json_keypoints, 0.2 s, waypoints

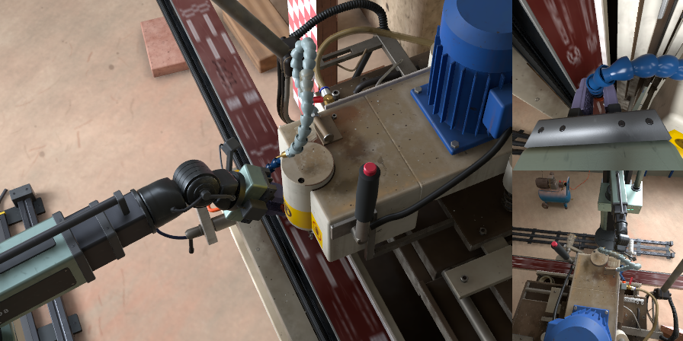R 667 44 980, 77 -13 -62, 63 3 77, 19. Base. Camera 414 -734 2308, 15 54 -83, 93 -37 -8
{"arm": {"points": [575.1, 60.5, 1055.3, 655.2, 43.8, 965.4, 679.8, 44.8, 995.5]}, "base": [0.0, 0.0, 0.000]}

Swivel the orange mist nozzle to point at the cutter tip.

{"arm": {"points": [573.8, 59.3, 1056.9, 662.1, 45.6, 976.2, 674.6, 46.9, 992.2]}, "base": [0.0, -0.1, 0.000]}
